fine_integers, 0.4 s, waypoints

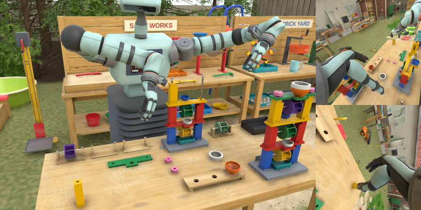R 532 -140 250, -2 -45 -90, 100 -5 1, 46, tips 13 10 104, 18 68 105, 3 68 105. L 476 333 381, -27 -42 -87, -84 54 0, 81, tips 13 10 103, 18 -89 104, 3 -90 105. Base. Camera 1275 -373 594, -87 34 -37, 36 93 1
53153,-13979,25036,20179,19152,-4689,4610,1288,953,10445,1784,6826,10540,305,6821,10527,47592,33315,38110,12723,-23382,3431,8060,1276,1033,10332,1778,-8904,10425,344,-8955,10524,0,0,0

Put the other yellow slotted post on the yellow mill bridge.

57442,-26796,18515,20223,19031,-4822,4608,1293,943,10445,1780,6845,10541,311,6806,10522,47590,33317,38103,12722,-23379,3422,8060,1276,1033,10332,1778,-8904,10425,344,-8955,10524,18,-13,-1
